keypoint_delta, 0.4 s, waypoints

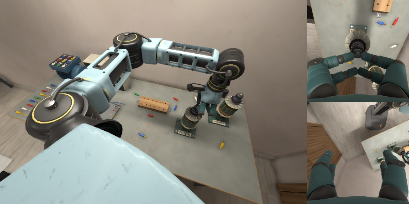R 435 55 -170, 0 100 0, -74 0 67, 112, tips 19 -66 131, 19 66 131, -19 66 131, -19 -66 131. L 210 414 268, 0 100 0, 20 0 98, 10, tips 19 13 109, 19 -14 109, -19 -7 108, -19 7 108. Base. Head 42 54. Camera 644, 0 81 59, 100 0 0

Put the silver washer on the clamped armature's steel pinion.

R500500500 L499508500499500489503500509t500497499i500504498m500501499r500499499 B500500500 E499500
